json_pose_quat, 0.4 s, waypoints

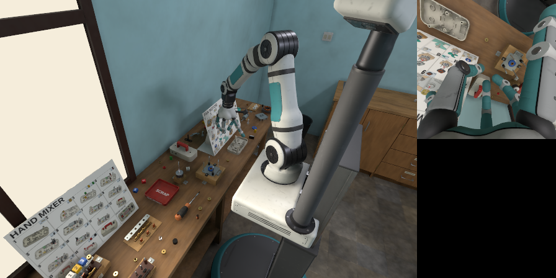R 430 -263 244, 1 1 -100, 45 89 1, 25, tips 0 -20 147, 111 -36 131, 12 16 147, -12 17 147, -113 -37 129. Base. Camera -12 688 958, 40 -69 -60, -86 -51 2
{"arm": {"position": [0.430, -0.263, 0.244], "rotation": [0.002, 0.232, 0.973, 0.005], "gripper": 0.025, "thumb": [0.000, -0.020, 0.147], "index": [0.111, -0.036, 0.131], "middle": [0.012, 0.016, 0.147], "ring": [-0.012, 0.017, 0.147], "little": [-0.113, -0.037, 0.129]}, "base": [0.000, 0.000, 0.000]}

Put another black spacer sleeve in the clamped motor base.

{"arm": {"position": [0.445, -0.373, 0.290], "rotation": [0.001, -0.030, 1.000, 0.000], "index": [0.113, -0.037, 0.129], "middle": [0.011, 0.016, 0.147]}}
